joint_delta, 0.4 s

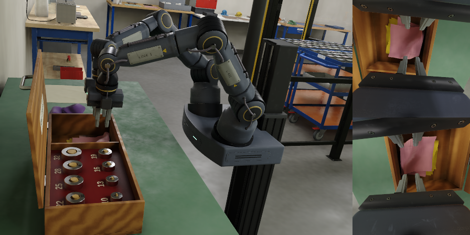R joints -25 59 8 57 -19 70 -52, 568 80 126, 3 14 -99, 100 -1 3, 21. L joints -1 40 7 75 -18 65 -77, 570 168 126, 4 -15 -99, -100 1 -4, 21. Torso joints 515. Base. Camera 723 1292 616, -32 -87 -37, -95 30 12

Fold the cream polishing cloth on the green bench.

R501504500489500505497500 L500504500490500505498500
